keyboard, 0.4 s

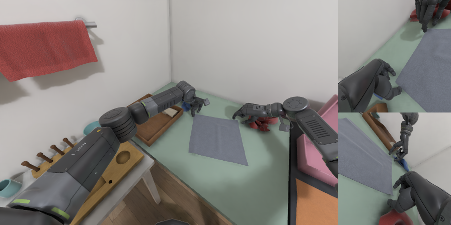R 371 460 439, -12 95 30, -85 -26 47, 22, tips 15 22 124, 15 73 125, 7 44 73, -10 41 64, -21 39 59. L 145 459 507, 0 100 0, -69 0 -72, 22, tips 15 -22 124, 15 -73 125, 6 -45 72, -10 -41 62, -22 -39 58. Base. Head 12 32. Camera 1262, -2 66 75, 100 4 0

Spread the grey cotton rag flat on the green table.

R> d6 r15 x1 thumb 0 1 0 ring 0 -1 1 L> r12 w11 x1 thumb 0 -1 0 middle 0 1 1 ring 0 0 2
